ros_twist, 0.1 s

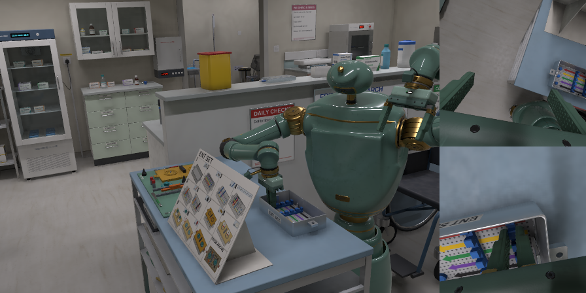R 415 -180 34, -6 3 -100, -49 -87 0, 11. L 477 262 389, 41 -17 -90, -38 -93 1, 110. Base. Camera 1574 504 679, -75 -60 -29, -61 79 -5

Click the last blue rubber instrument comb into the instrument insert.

right_twist: {linear: {x: -0.001, y: 0.000, z: -0.029}, angular: {x: 0.00, y: 0.00, z: 0.00}}
right_gripper: {position: 0.000}
left_twist: {linear: {x: 0.000, y: 0.000, z: 0.000}, angular: {x: 0.00, y: 0.00, z: 0.00}}
left_gripper: {position: 0.110}
cmd_vel: {linear: {x: 0.000, y: 0.000}, angular: {z: 0.00}}
